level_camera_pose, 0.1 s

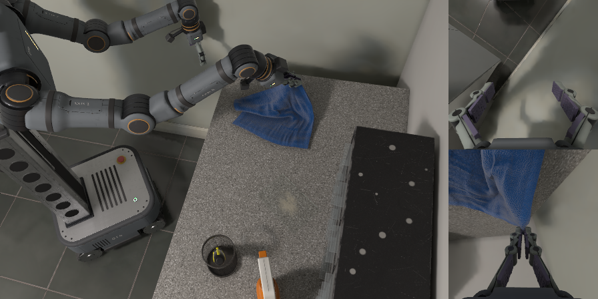R 101 958 778, 61 74 29, -15 -24 96, 3. L -232 1187 1124, 0 100 0, -40 0 92, 106. Camera 1949, -9 86 50, 99 11 0
R525739445561574529485476596003 L442797531500600500460500592106

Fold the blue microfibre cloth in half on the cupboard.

R526738433561574529501462593000
